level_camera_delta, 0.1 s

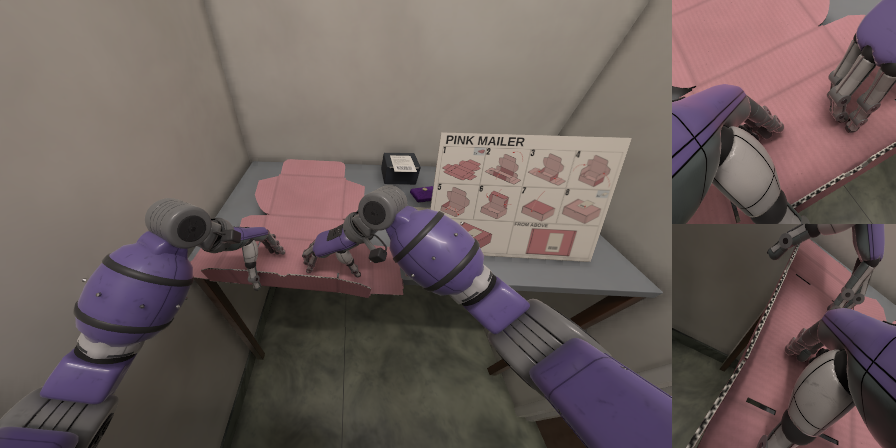R -8 455 314, 7 100 1, -98 7 19, 96, tips 15 -12 123, 21 106 124, 4 108 125, -13 107 122. L -157 436 312, 26 94 -21, -23 -15 -96, 96, tips 15 10 123, 21 -104 125, 4 -106 125, -12 -107 122. Base. Head 4 44. Camera 475, 0 69 72, 100 0 0

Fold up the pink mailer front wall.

R502519497496499492500t500500500i500500500m501503501r500500500 L493508500491496497500t498497501i500498499m500501500 B500500500
